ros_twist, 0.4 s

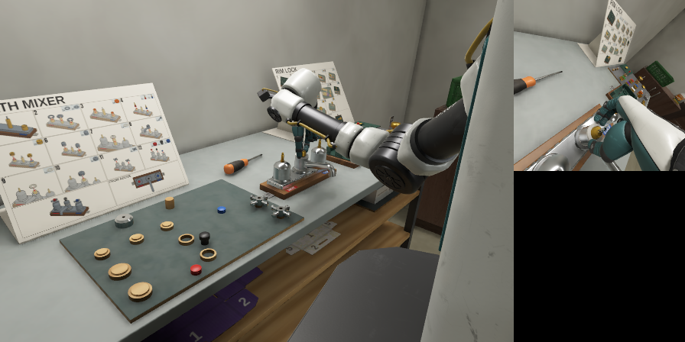R 467 -647 96, -1 -2 -100, 22 -97 2, 33, tips 15 23 124, 24 71 125, 6 71 125, -10 40 65, -21 39 59. Base. Camera 79 219 434, 48 -78 -39, -85 -53 2

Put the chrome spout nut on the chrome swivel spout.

twist: {linear: {x: 0.001, y: 0.000, z: 0.025}, angular: {x: 0.00, y: 0.00, z: 0.00}}
gripper: {position: 0.034}
thumb: {thumb_x: 0.000, thumb_y: 0.000, thumb_z: 0.000}
index: {index_x: 0.000, index_y: -0.003, index_z: 0.001}
middle: {middle_x: 0.000, middle_y: 0.000, middle_z: 0.000}
ring: {ring_x: 0.000, ring_y: 0.000, ring_z: 0.000}
little: {little_x: 0.000, little_y: 0.000, little_z: 0.000}
cmd_vel: {linear: {x: 0.000, y: 0.000}, angular: {z: 0.000}}
